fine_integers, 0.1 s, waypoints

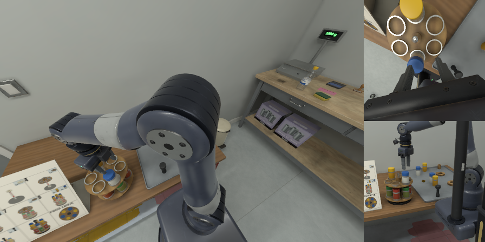R 341 287 236, 1 0 -100, 73 -68 0, 50. Base. Camera 12 118 708, 63 -31 -71, -45 -89 0
34091,28671,23624,-28805,-12526,-170,5031,0,0,0

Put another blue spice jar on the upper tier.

43033,24194,21624,-29687,-10104,-411,5031,-21,57,2
